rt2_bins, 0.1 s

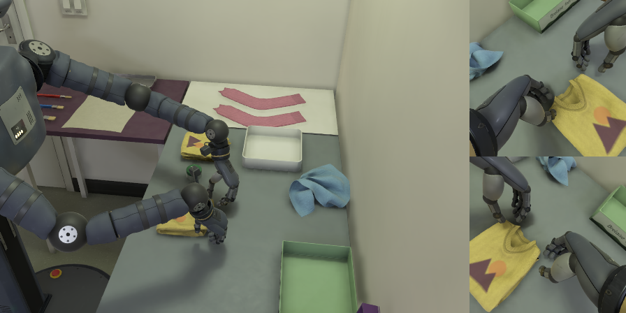R 617 -29 48, -42 17 -89, 88 33 -35, 24, tips 15 27 124, 21 66 125, 4 67 125, -13 67 121, -28 69 109. L 628 112 48, -43 -17 -89, -87 34 35, 24, tips 15 -28 124, 21 -67 125, 4 -66 125, -13 -66 121, -28 -69 109. Base. Camera 804 -962 1042, -8 79 -60, 99 11 1

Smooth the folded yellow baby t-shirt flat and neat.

0 130 127 131 128 123 128 191 128 128 128 128 128 128 128 128 128 128 128 128 128 128 128 130 129 131 128 123 128 191 128 128 128 128 128 128 128 128 128 128 128 128 128 128 128 128 128 128
